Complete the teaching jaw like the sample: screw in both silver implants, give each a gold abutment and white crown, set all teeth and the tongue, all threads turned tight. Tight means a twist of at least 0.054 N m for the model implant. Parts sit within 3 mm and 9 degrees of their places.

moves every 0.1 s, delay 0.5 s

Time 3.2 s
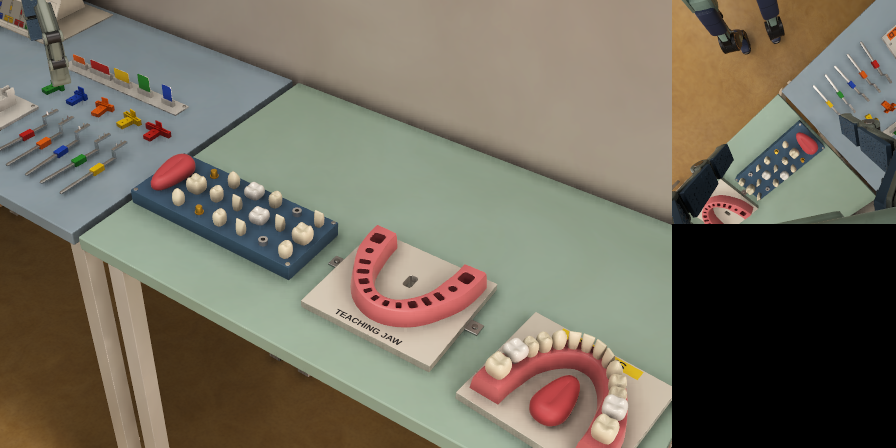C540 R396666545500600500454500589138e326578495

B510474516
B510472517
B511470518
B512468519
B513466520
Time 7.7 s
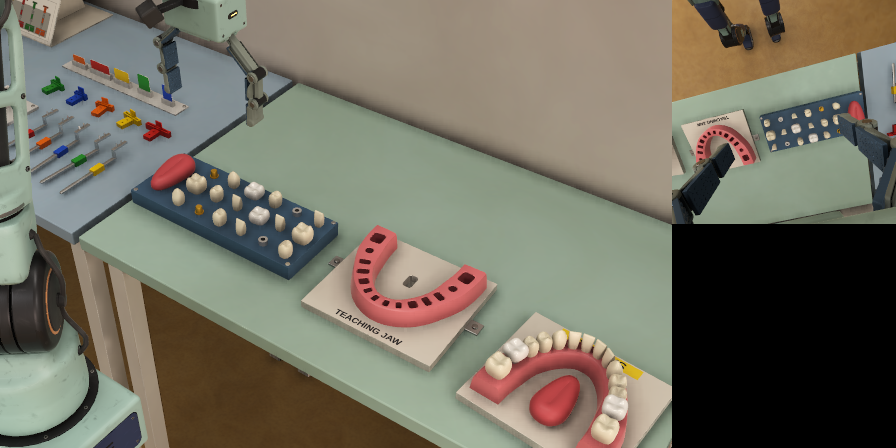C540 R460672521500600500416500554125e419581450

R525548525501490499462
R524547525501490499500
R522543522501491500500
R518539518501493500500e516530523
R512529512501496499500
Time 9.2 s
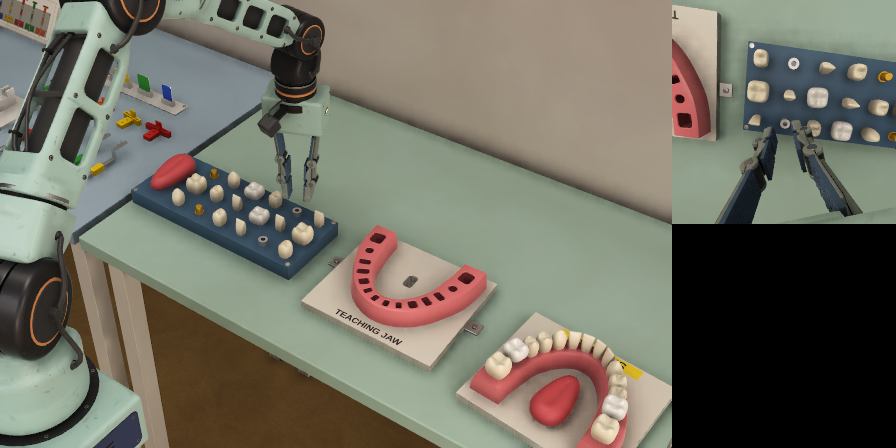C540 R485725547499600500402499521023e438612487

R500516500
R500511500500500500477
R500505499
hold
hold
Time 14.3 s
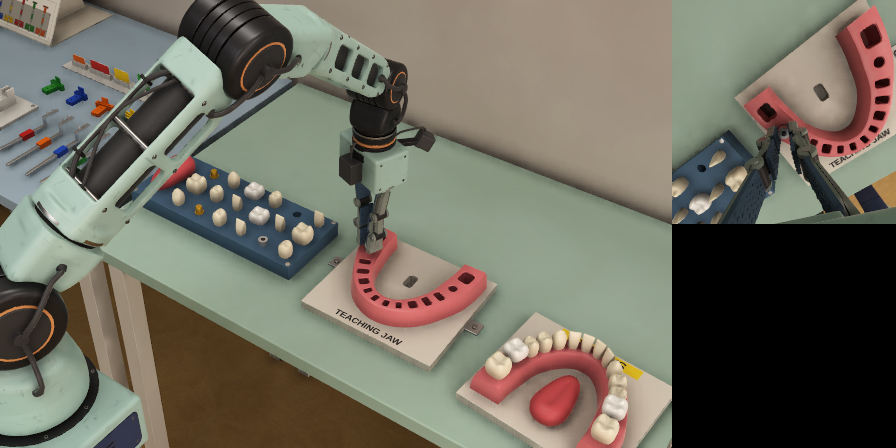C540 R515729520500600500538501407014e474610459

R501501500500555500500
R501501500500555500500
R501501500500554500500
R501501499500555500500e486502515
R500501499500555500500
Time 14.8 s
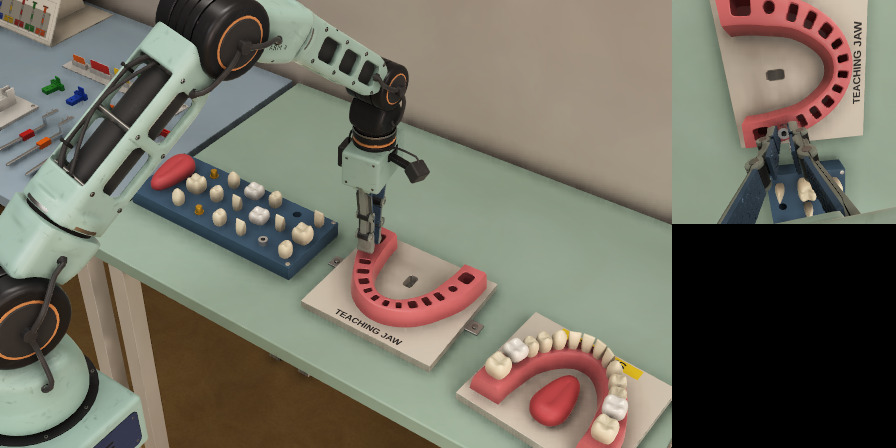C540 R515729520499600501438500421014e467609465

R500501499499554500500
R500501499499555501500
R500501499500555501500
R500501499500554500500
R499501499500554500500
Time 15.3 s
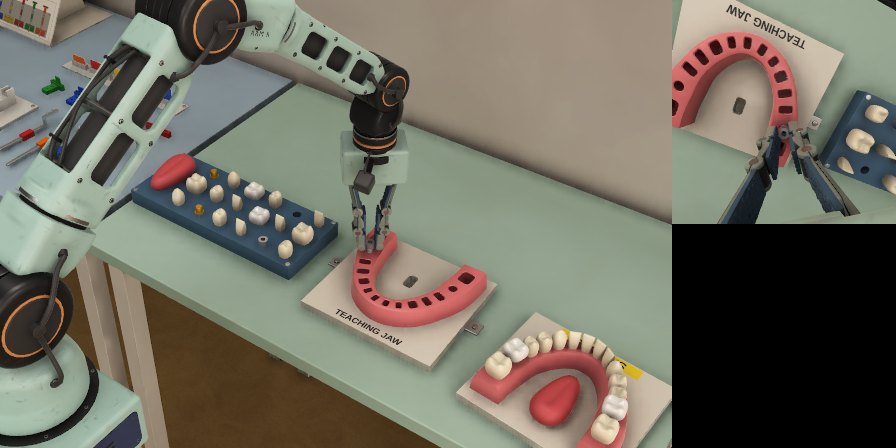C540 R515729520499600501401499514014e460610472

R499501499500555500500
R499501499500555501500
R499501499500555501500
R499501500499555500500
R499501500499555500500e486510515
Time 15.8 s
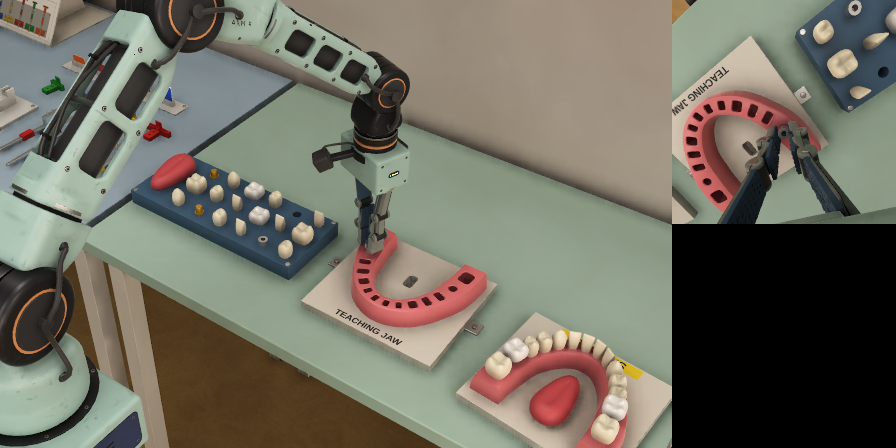C540 R515729520500600501463499593014e454612479

R499501500500554500500
R499501500500555500500
R499501500500555500500
R499501500500554500500
R499501501500555501500
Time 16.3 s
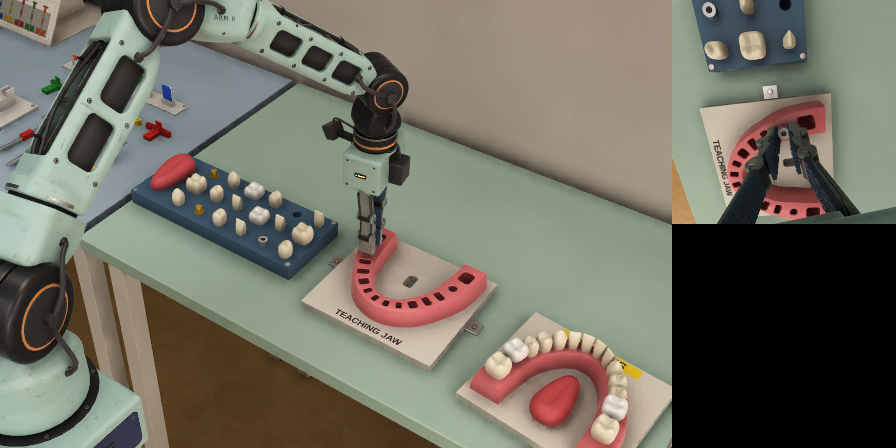C540 R515729520500600501562500579014e448615485

R500501501500555501500
R500501501500551500500e490514511
R500500501500532500500
hold
R500500500500501500500
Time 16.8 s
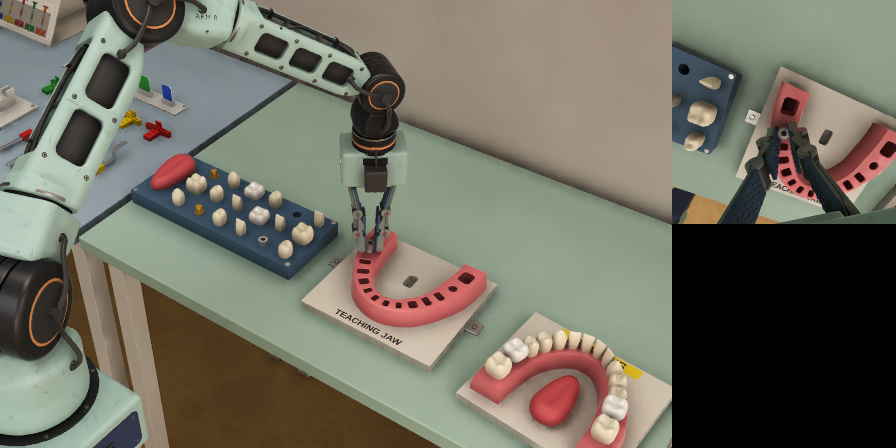C540 R515730520500600501599500486014e442620491

hold
R500500500500500500510
R500500501500500500508
hold
hold
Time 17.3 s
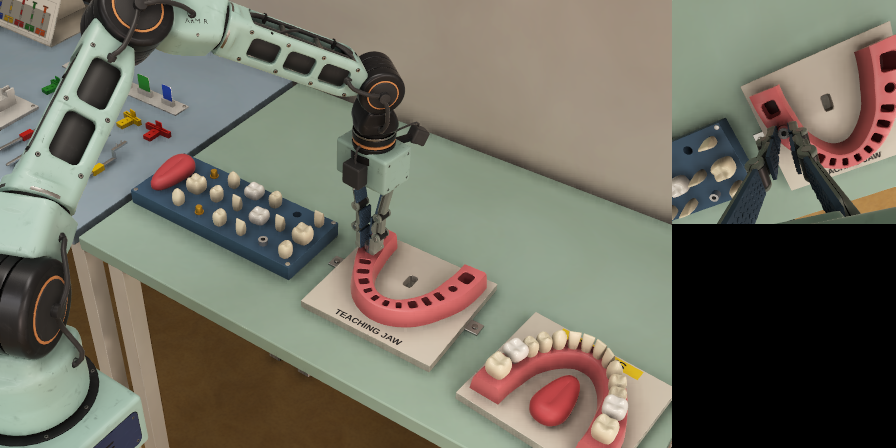C540 R515730520499600501574501433014e439624494

R500500499500496500500
R500500499500476500500
R500500500500456500500
R501500500500447500500
R500500500500446500500
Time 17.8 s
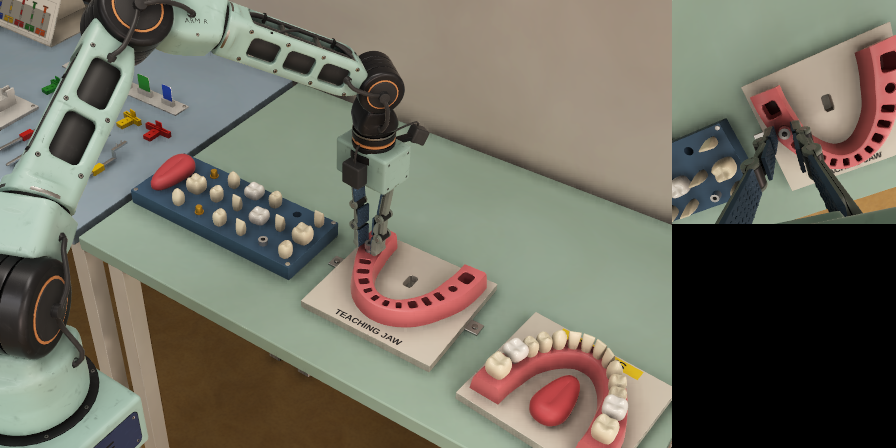C540 R515730520500600500574501432022e439624494

R501500500500445500500
R500500500500444500500
R500500500500445500500e509492491
R500500500500446500500
R500500500500445500500
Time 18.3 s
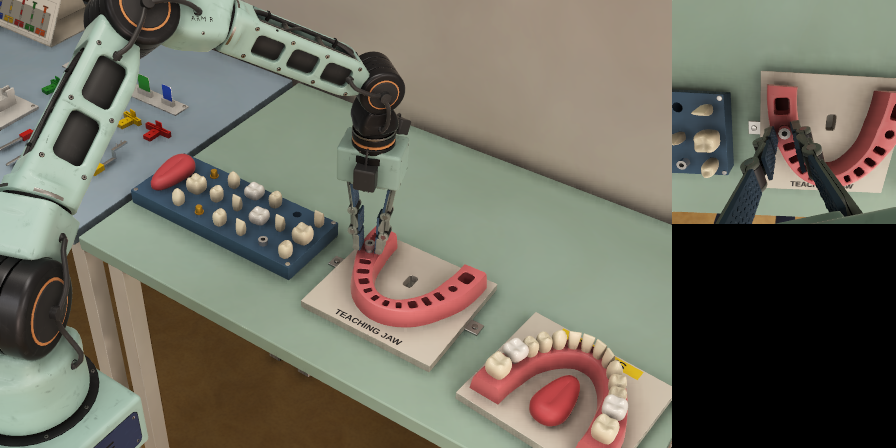C540 R515730520500600500600501492022e443619490

R501499500500445500500
R501500499500446500500
R500500500500446500500
R500500500500446500500
R500500500500445500500
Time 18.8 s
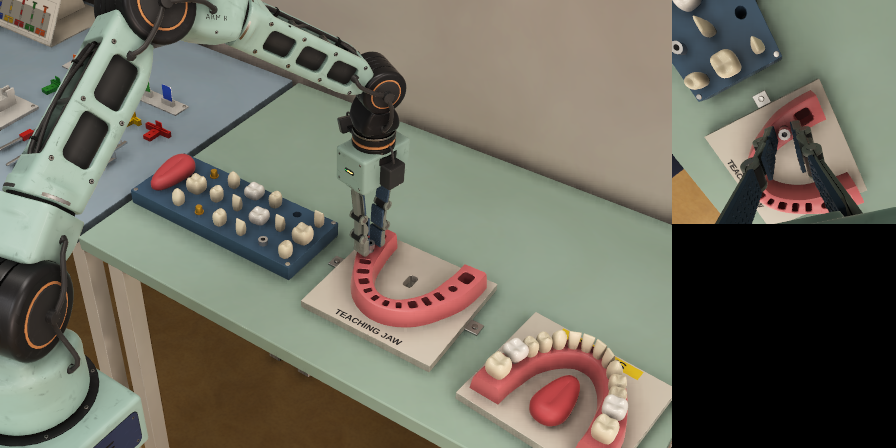C540 R515730520500600500556500583022e449614484

R500500500500445501500e511497490
R500500500500445501500
R500500501500446500500
R501500501500445500500
R500500500500445500500
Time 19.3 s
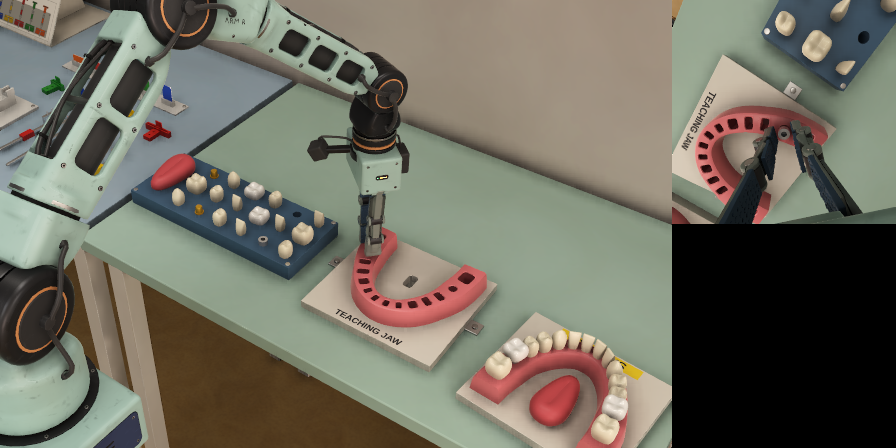C540 R515730520500600500457500590022e456611477

R499500499500446500500
R499500500500446500500
R500500500500445500500
R500500500500445500500
R499500500500445500500
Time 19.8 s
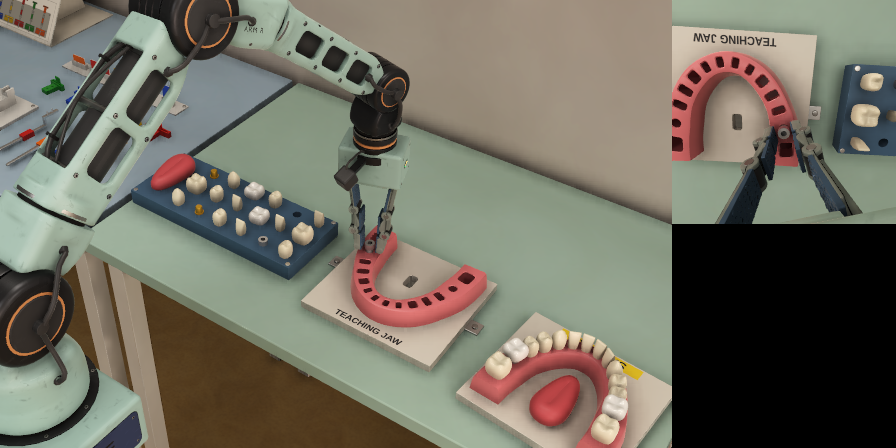C540 R515730521499600500400499507022e463610471

R499500500500445500500
R500500500500445501500e510502490
R500500500500446501500
R500501500500446500500
R500501499501445500500
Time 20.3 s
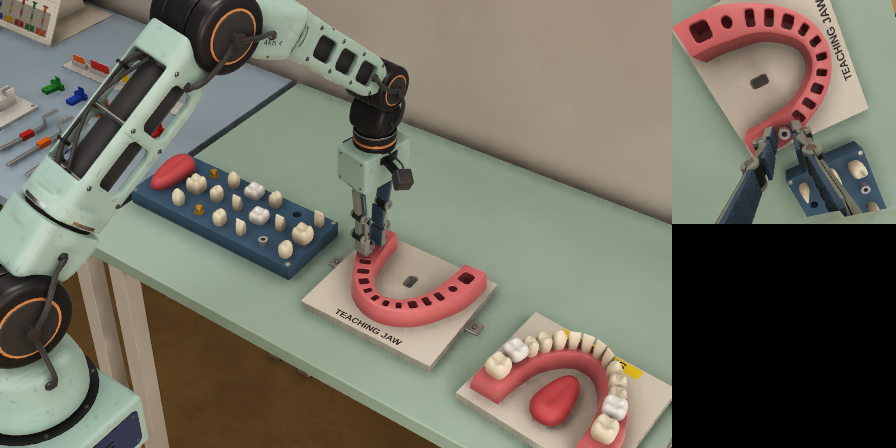C540 R515729520500600500443500418022e469610464

R500500499501449500500
R500500500500468500500e510504490
hold
R500500500500499500500
hold
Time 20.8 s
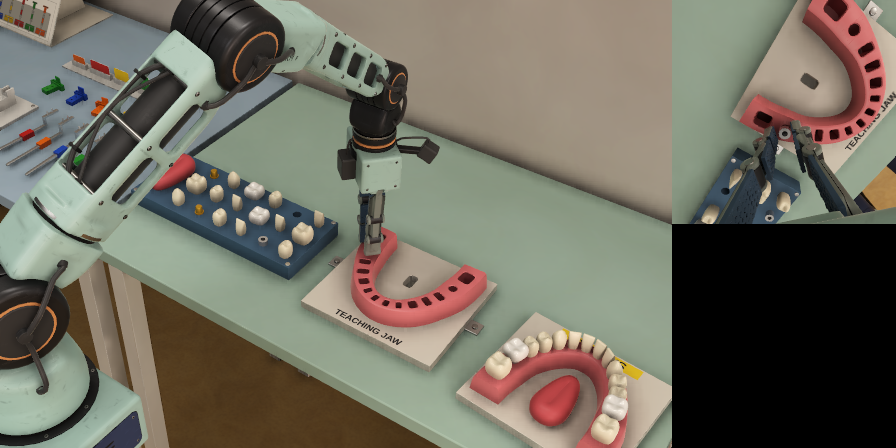C540 R515730520500600500543500410022e475611458

R500500500500500500478
hold
hold
hold
hold
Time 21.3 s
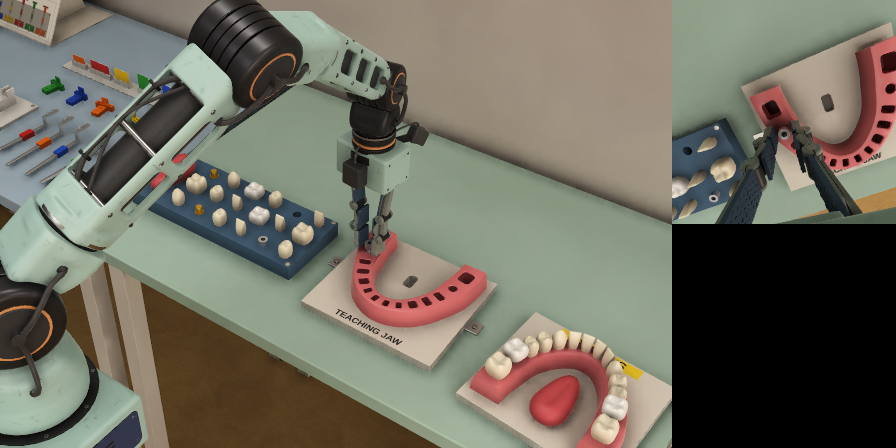C540 R515729520500600500574500433022e478612456

hold
R500500501500504500500
R500500501500524500500
R500500501500544500500
R500500501500553500500
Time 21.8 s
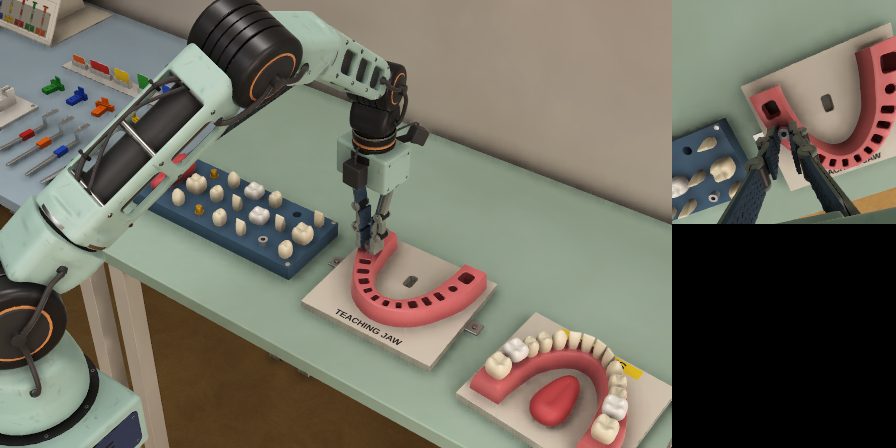C540 R515730520500600500574500433014e478612456

R500500501500554500500
R500500501500555500500
R500500501500556500500
R500500501500556500500
R500500501500554500500
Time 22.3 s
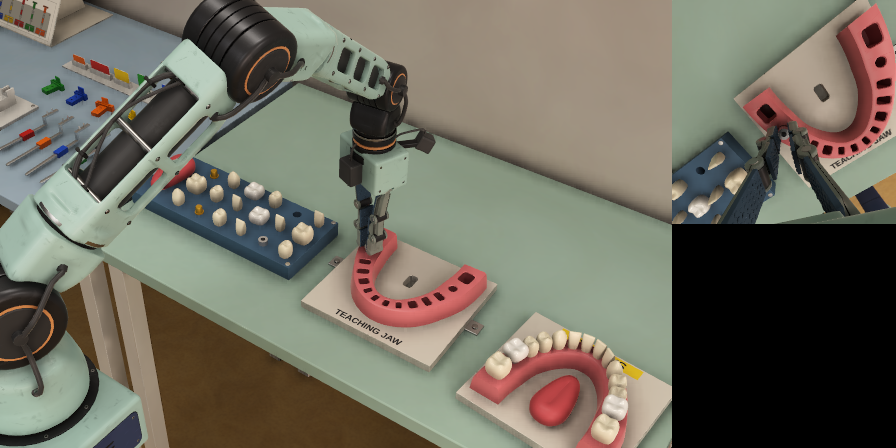C540 R515730520499600500538500407014e475611459

R500500500500554500500
R500500500500555500500
R500500500500555500500
R500500500500555500500
R500500500500555500500e485502514
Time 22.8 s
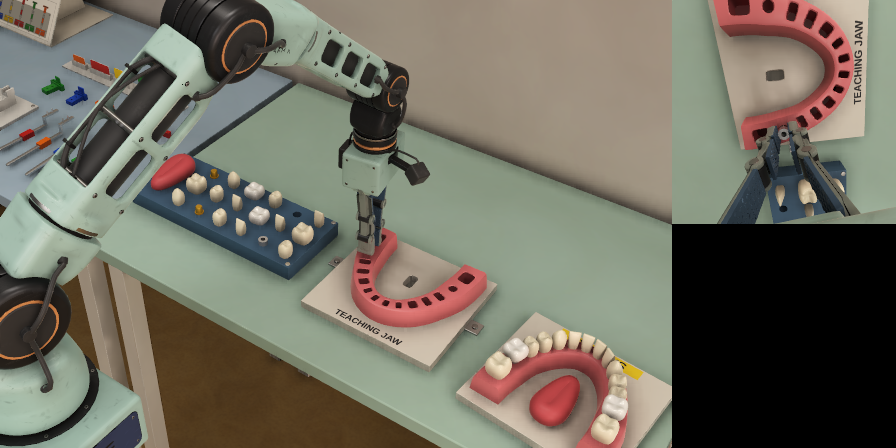C540 R515730520499600500438500422014e468610465

R500500500500554500500
R500500500500554500500
R500500500500554500500
R500500500500555500500
R500500500500555500500
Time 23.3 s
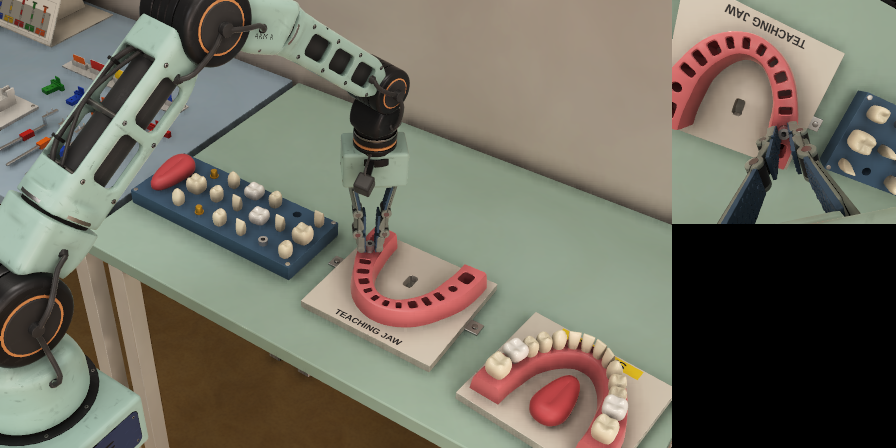C540 R515730520499600501401499515014e461610472

R500500500500555500500
R500500500500555500500
R500500500500555500500
R500500500500555500500
R499500500500554500500
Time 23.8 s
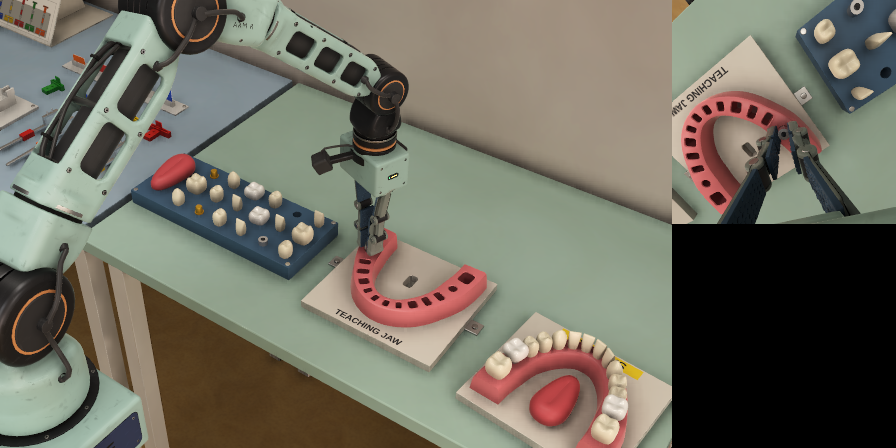C540 R515730520500600501463499593014e455612478

R499500500500554500500
R499500500500555500500e487510513
R499500500500555500500
R499500500500554500500
R499500500500554500500
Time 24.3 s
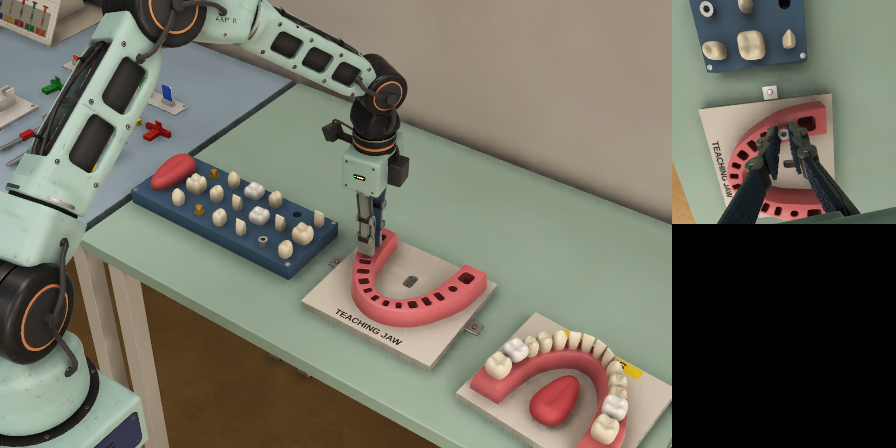C540 R515730520500600500562500579014e449615485

R499500501500555500500
R499500501500551500500
R500500501500532500500
R500500501500511500500
hold
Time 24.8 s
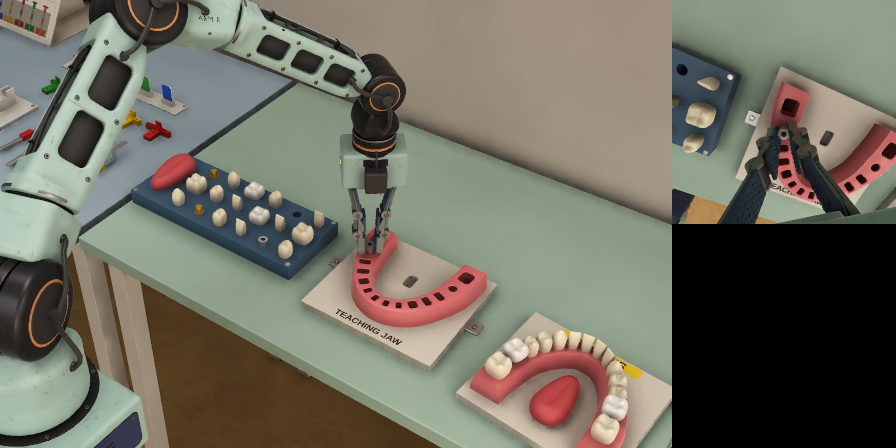C540 R515731520500600500599500486014e443621491

hold
R500500501500499500510
R500500501500499500508
R500500500
hold
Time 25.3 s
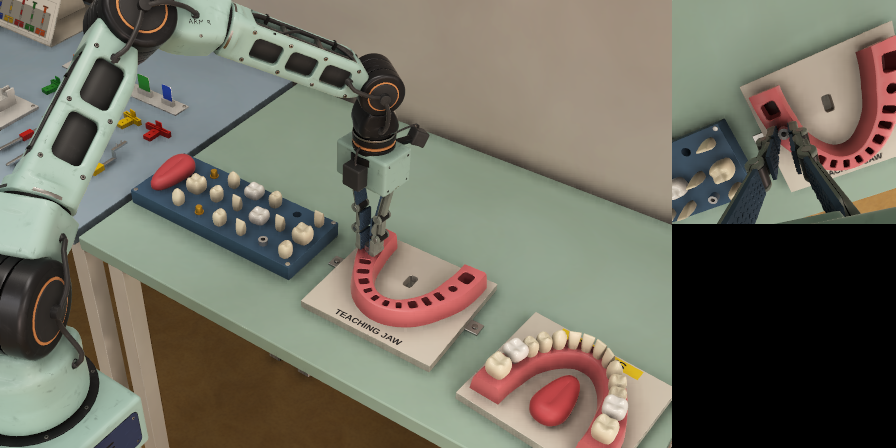C540 R515731520499600500573500432014e440624493

R500500499500496500500
R500500499500476500500e502496497
R500500499500456500500
R500500499500447500500
R501500500500445500500
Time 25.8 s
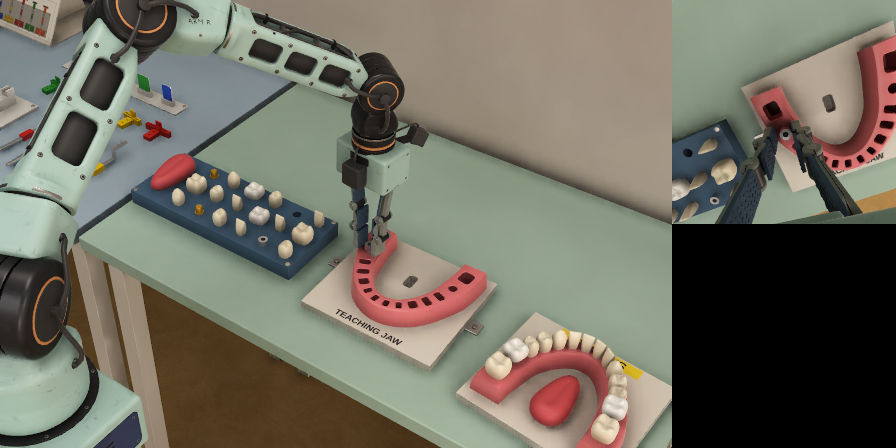C540 R515731521500600500574500432022e440624493

R500500500500445500500
R500499500500445500500
R500499500500445500500e510491490
R501500500500445500500
R501501500500445500500
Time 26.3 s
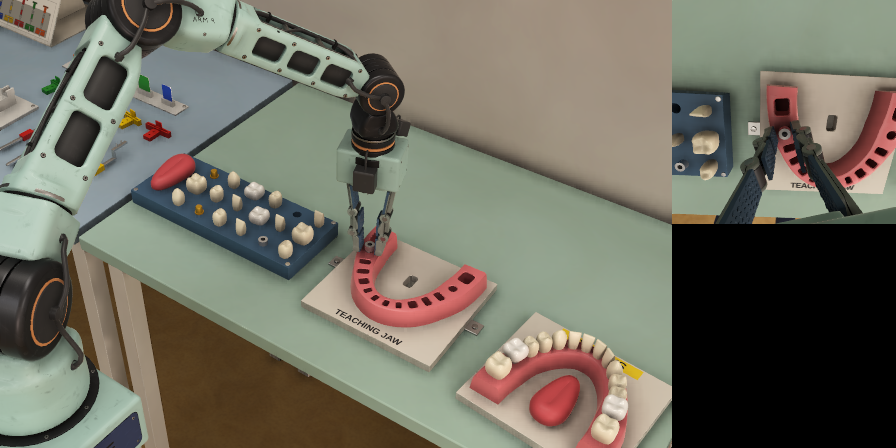C540 R515731520500600500600500492022e444619489

R500500500500445501500
R500499500500445501500
R501499500500446500500
R500500500500446500500e510496490
R499501500500445500500
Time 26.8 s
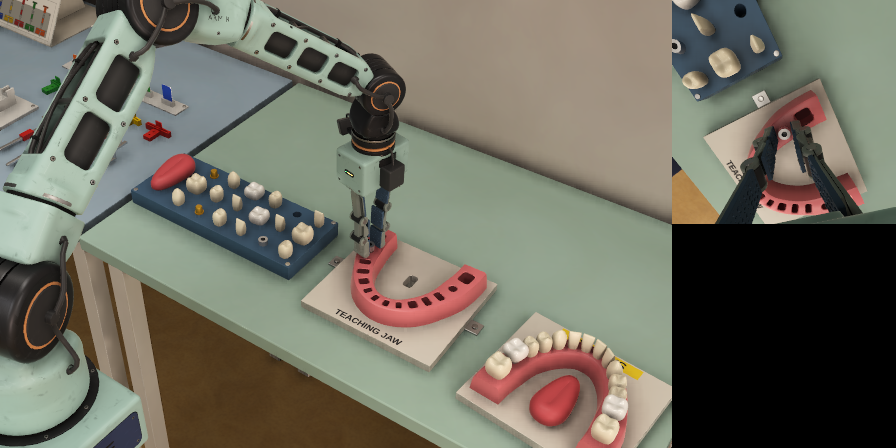C540 R515731520500600500557500582022e450614483

R500500501500445500500
R501499500500445500500
R500500500500446500500
R500501500500446500500
R500500500500445500500
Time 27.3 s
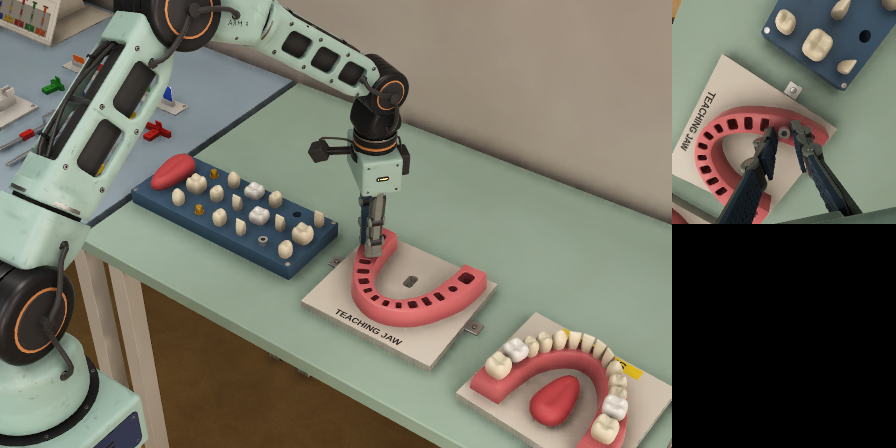C540 R515731520499600500457499590022e456611477

R500500500500445500500
R499500500500445500500
R499500501500446500500e510501491
R500500500500446500500
R500500500500445500500
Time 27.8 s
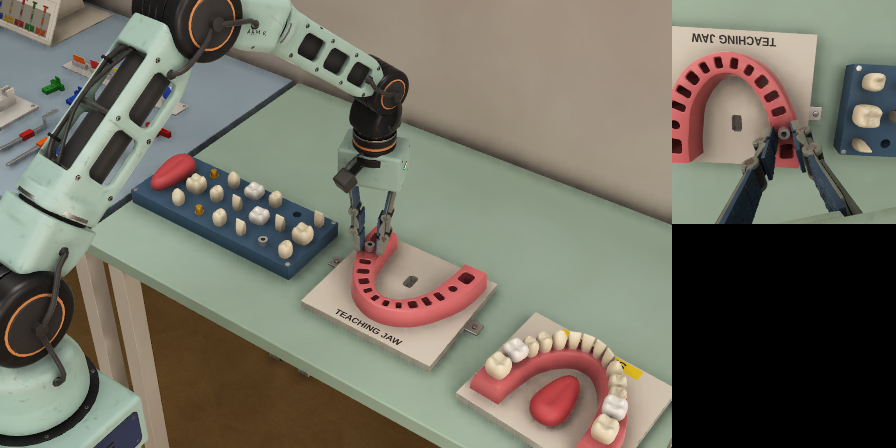C540 R515731520500600500400500508022e464610470

R500500500500445500500
R500500500500446500500
R499500500500446500500
R499500499500445500500
R500500499500446500500
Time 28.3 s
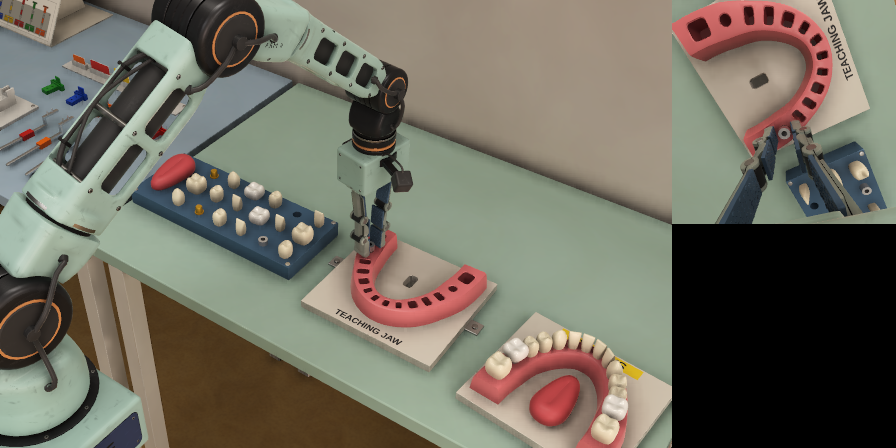C540 R515730520500600500443500418022e470610464

R500500500500450500500
R500500500500468500500
hold
hold
hold
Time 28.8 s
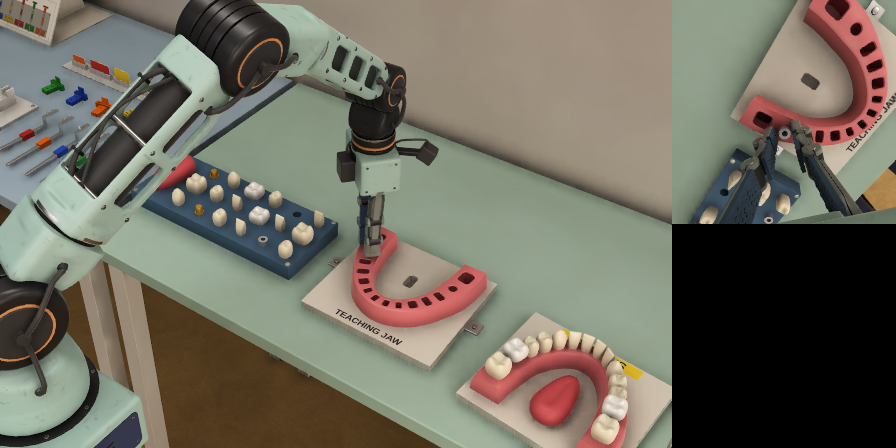C540 R515730520500600500543500410022e477612457

R500500500500500500478
hold
hold
hold
hold
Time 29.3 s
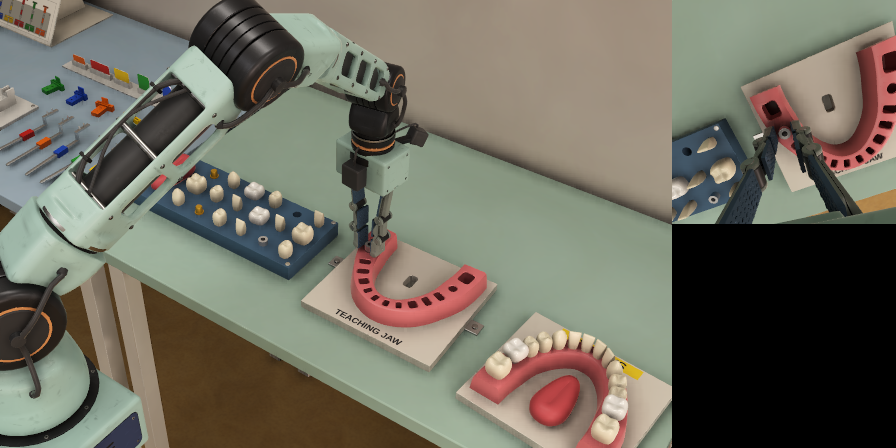C540 R515730520500600500574500433022e478613455

hold
R500500501500512501500
R500500501500534501500
R500500501500549500500e487494513
R500500501500553500500
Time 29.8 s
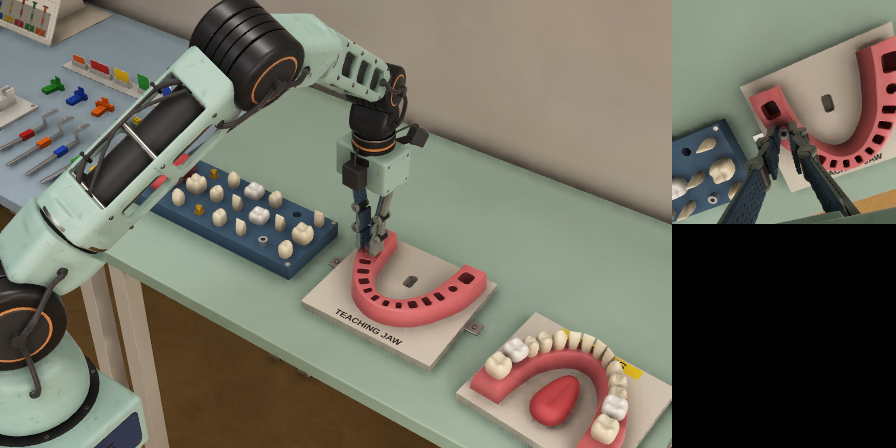C540 R515730520500600500574500433014e478613455

R500500501500554500500
R500500501500554500500
R500500501500554500500
R500500501500554500500
R500500501499554500500
